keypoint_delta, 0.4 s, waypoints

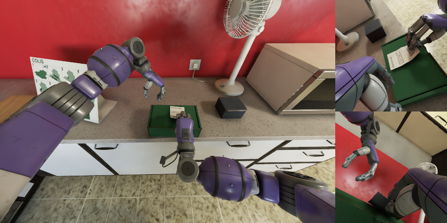R 52 395 336, -3 47 88, 9 -88 47, 0, tips 15 43 124, 20 54 125, 5 54 125, -13 50 120. L -72 352 436, -23 97 -12, -96 -24 -13, 40, tips 15 -19 124, 21 -74 125, 4 -74 125, -12 -75 122. Base. Head 0 46. Camera 1385, 0 72 69, 100 0 0

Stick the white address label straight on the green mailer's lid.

R500500500502500500502500500t501510496i500491496m500495498r500500500 L585534471504502501496500500t500500500i500500500m500500500r500501500 B500500500
